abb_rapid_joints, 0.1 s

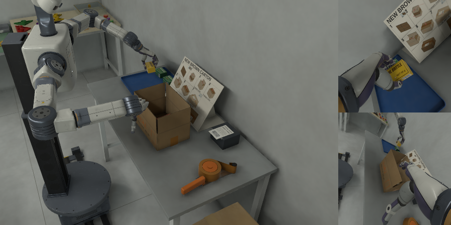R joints 41 86 -44 104 130 -69 -70, 429 -351 284, 3 17 -99, 20 96 17, 96, tips 15 -36 106, 21 130 107, 4 131 108, -13 130 104, -31 125 83. L joints 75 72 -92 112 46 -50 63, 550 334 187, 5 -7 -100, -100 -9 -4, 44, tips 16 -16 124, 21 -75 125, 4 -75 125, -13 -74 122, -27 -72 109. Torso joints 743. Base. Camera 428 -1485 1154, 11 80 -59, 99 -13 0
T_ROB_R: MoveAbsJ [41.5,86.0,-43.5,104.4,130.0,-68.6,-69.8], vmax, fine, tool0;
T_ROB_R: g_MoveTo 96.0;
T_ROB_R: Set_thumb [14.7,-36.1,106.3];
T_ROB_R: Set_index [21.1,130.1,107.1];
T_ROB_R: Set_middle [3.5,130.7,108.1];
T_ROB_R: Set_ring [-12.7,130.3,104.3];
T_ROB_R: Set_little [-30.8,125.1,83.3];
T_ROB_L: MoveAbsJ [75.0,72.3,-91.9,112.0,46.5,-49.6,63.0], vmax, fine, tool0;
T_ROB_L: g_MoveTo 44.3;
T_ROB_L: Set_thumb [16.0,-15.5,124.5];
T_ROB_L: Set_index [21.1,-75.0,125.4];
T_ROB_L: Set_middle [3.6,-74.6,125.4];
T_ROB_L: Set_ring [-12.9,-73.8,121.8];
T_ROB_L: Set_little [-27.5,-72.4,109.1];
Set_torso [743.4];
Set_base [0.0,0.0,0.0];

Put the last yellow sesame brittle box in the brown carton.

T_ROB_R: MoveAbsJ [41.4,86.0,-43.5,104.4,130.2,-68.5,-70.0], vmax, fine, tool0;
T_ROB_R: Set_thumb [14.6,-36.2,106.2];
T_ROB_R: Set_index [21.0,130.3,107.2];
T_ROB_R: Set_middle [3.6,130.8,108.4];
T_ROB_R: Set_ring [-12.7,130.3,104.2];
T_ROB_R: Set_little [-30.8,125.2,83.3];
T_ROB_L: MoveAbsJ [79.7,66.7,-92.2,114.6,49.1,-53.7,63.5], vmax, fine, tool0;
T_ROB_L: g_MoveTo 29.6;
T_ROB_L: Set_thumb [15.2,-38.0,120.4];
T_ROB_L: Set_index [20.9,-63.1,123.3];
T_ROB_L: Set_middle [3.8,-67.8,123.9];
T_ROB_L: Set_ring [-12.0,-70.1,121.2];
T_ROB_L: Set_little [-27.9,-71.4,109.1];
